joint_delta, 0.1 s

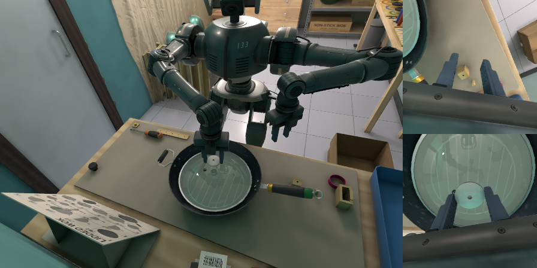R joints 102 -6 -110 59 -69 79 46, 510 71 147, 0 -1 -100, -26 97 -1, 46. L joints 110 68 -105 126 -81 90 -78, 358 271 180, -1 1 -100, -72 70 1, 38. Torso joints 352. Base. Camera 951 280 748, -63 -35 -69, -39 91 -10

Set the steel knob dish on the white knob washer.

R490494500476498496485498
